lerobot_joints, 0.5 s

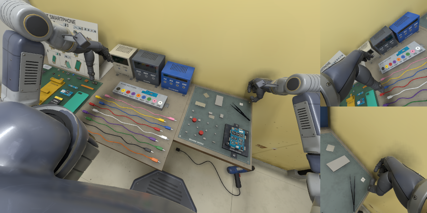R joints 41 59 -58 75 48 -69 2, 634 -232 74, 3 1 -100, 96 29 3, 13, tips 17 27 106, 17 66 107, 6 43 74, -10 40 66, -21 39 60. L joints 85 69 -45 113 74 -103 12, 390 392 236, 0 0 -100, -100 0 0, 96, tips 15 12 123, 21 -106 124, 4 -106 125, -13 -107 122, -28 -104 102. Torso joints 519. Base. Camera 99 27 566, 52 21 -83, 37 -93 0
{"right_j1.pos": 40.6, "right_j2.pos": 58.9, "right_j3.pos": -57.7, "right_j4.pos": 75.3, "right_j5.pos": 48.4, "right_j6.pos": -69.4, "right_j7.pos": 2.0, "right_grip.pos": 13, "right_thumb_x.pos": 17.4, "right_thumb_y.pos": 27.0, "right_thumb_z.pos": 106.2, "right_index_x.pos": 17.5, "right_index_y.pos": 65.9, "right_index_z.pos": 107.5, "right_middle_x.pos": 6.4, "right_middle_y.pos": 43.4, "right_middle_z.pos": 74.5, "right_ring_x.pos": -10.0, "right_ring_y.pos": 40.1, "right_ring_z.pos": 66.3, "right_little_x.pos": -21.0, "right_little_y.pos": 39.1, "right_little_z.pos": 59.5, "left_j1.pos": 84.5, "left_j2.pos": 69.3, "left_j3.pos": -44.7, "left_j4.pos": 113.3, "left_j5.pos": 73.9, "left_j6.pos": -102.7, "left_j7.pos": 11.9, "left_grip.pos": 100, "left_thumb_x.pos": 15.0, "left_thumb_y.pos": 12.0, "left_thumb_z.pos": 123.1, "left_index_x.pos": 21.1, "left_index_y.pos": -105.7, "left_index_z.pos": 124.2, "left_middle_x.pos": 4.0, "left_middle_y.pos": -106.2, "left_middle_z.pos": 125.3, "left_ring_x.pos": -12.5, "left_ring_y.pos": -106.9, "left_ring_z.pos": 121.5, "left_little_x.pos": -28.2, "left_little_y.pos": -104.4, "left_little_z.pos": 102.2, "t1.pos": 518.5, "forward.pos": 0.0, "left.pos": 0.0, "turn_left.pos": 0.0}

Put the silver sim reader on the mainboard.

{"right_j1.pos": 41.3, "right_j2.pos": 54.5, "right_j3.pos": -60.2, "right_j4.pos": 73.2, "right_j5.pos": 46.3, "right_j6.pos": -63.9, "right_j7.pos": 0.3, "right_grip.pos": 14, "right_thumb_x.pos": 17.9, "right_thumb_y.pos": 27.2, "right_thumb_z.pos": 106.6, "right_index_x.pos": 17.3, "right_index_y.pos": 66.2, "right_index_z.pos": 107.4, "right_middle_x.pos": 6.0, "right_middle_y.pos": 43.6, "right_middle_z.pos": 74.4, "right_ring_x.pos": -9.9, "right_ring_y.pos": 40.1, "right_ring_z.pos": 66.7, "right_little_x.pos": -21.0, "right_little_y.pos": 39.2, "right_little_z.pos": 59.0, "left_j1.pos": 84.6, "left_j2.pos": 69.1, "left_j3.pos": -44.9, "left_j4.pos": 113.4, "left_j5.pos": 73.7, "left_j6.pos": -102.6, "left_j7.pos": 11.8, "left_grip.pos": 100, "left_thumb_x.pos": 15.0, "left_thumb_y.pos": 12.0, "left_thumb_z.pos": 123.1, "left_index_x.pos": 21.1, "left_index_y.pos": -105.7, "left_index_z.pos": 124.2, "left_middle_x.pos": 4.0, "left_middle_y.pos": -106.2, "left_middle_z.pos": 125.3, "left_ring_x.pos": -12.5, "left_ring_y.pos": -106.9, "left_ring_z.pos": 121.5, "left_little_x.pos": -28.2, "left_little_y.pos": -104.4, "left_little_z.pos": 102.2, "t1.pos": 519.7, "forward.pos": -0.1, "left.pos": 0.0, "turn_left.pos": 0.0}
